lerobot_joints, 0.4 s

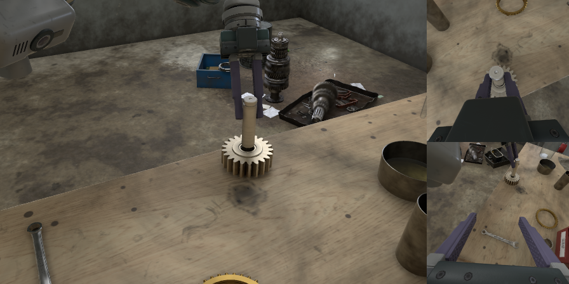R joints 71 38 -55 88 -61 89 -63, 326 -50 243, -27 71 -65, 93 38 3, 80. L joints -48 41 51 134 73 -69 -18, 254 343 107, 57 -19 -80, -33 -94 -1, 23. Torso joints 648. Camera 719 71 419, -75 33 -57, 41 91 -1
{"right_j1.pos": 71.0, "right_j2.pos": 38.4, "right_j3.pos": -54.9, "right_j4.pos": 87.6, "right_j5.pos": -61.4, "right_j6.pos": 89.4, "right_j7.pos": -62.7, "right_grip.pos": 100, "left_j1.pos": -48.0, "left_j2.pos": 41.3, "left_j3.pos": 50.8, "left_j4.pos": 133.7, "left_j5.pos": 72.7, "left_j6.pos": -69.4, "left_j7.pos": -18.0, "left_grip.pos": 29, "t1.pos": 648.4}

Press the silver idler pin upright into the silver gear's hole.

{"right_j1.pos": 71.0, "right_j2.pos": 38.4, "right_j3.pos": -54.9, "right_j4.pos": 87.5, "right_j5.pos": -61.4, "right_j6.pos": 89.4, "right_j7.pos": -62.8, "right_grip.pos": 100, "left_j1.pos": -47.9, "left_j2.pos": 40.1, "left_j3.pos": 47.7, "left_j4.pos": 132.6, "left_j5.pos": 70.4, "left_j6.pos": -67.1, "left_j7.pos": -19.5, "left_grip.pos": 1, "t1.pos": 648.4}
